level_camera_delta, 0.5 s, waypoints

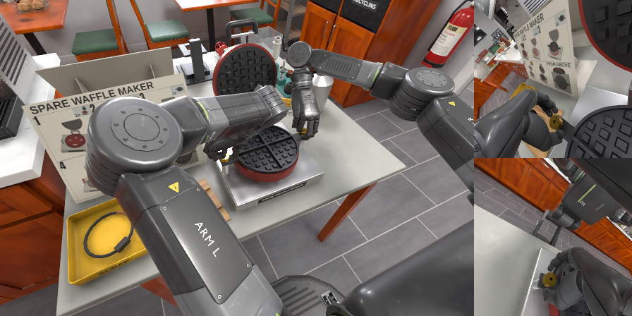R 217 493 526, -1 100 -1, 18 0 -98, 33, tips 15 23 124, 24 71 125, 6 70 125, -10 40 66, -21 39 60. L -35 492 418, 0 100 0, 99 0 -12, 33, tips 15 -23 124, 24 -71 126, 6 -71 125, -10 -40 66, -21 -39 60. Base. Camera 1394, 0 77 64, 100 0 0

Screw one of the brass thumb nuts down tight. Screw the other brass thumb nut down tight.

R501499500501496498495t500504500i500496500m500495500l500500500 L501500499499494500495t500495500i500505500m500505500r500500499l500500500 B500500500
